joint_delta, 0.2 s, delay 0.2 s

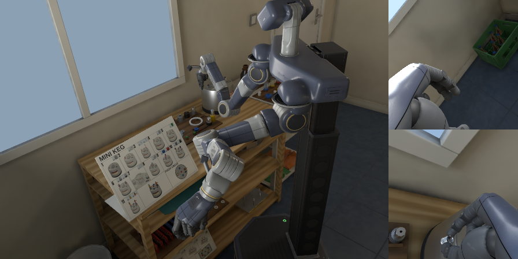R joints 41 41 20 90 -22 -89 8, 351 -649 198, 1 -3 -100, 23 -97 3, 3, tips 15 34 124, 16 57 125, 7 45 63, -10 43 56, -22 41 51. L joints 3 73 69 97 -38 -99 -65, 445 502 258, 0 0 -100, -95 -33 0, 45, tips 15 -17 124, 24 -76 126, 7 -77 125, -10 -40 66, -21 -39 60. Torso joints 602. Base. Camera 406 1125 979, 1 -85 -52, -100 4 -8

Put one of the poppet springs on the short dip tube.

R588551524487577473347497t501511497i502490496r500500500l501499501 L500500500499500501501499t500500500i500500500r500500499l500500500
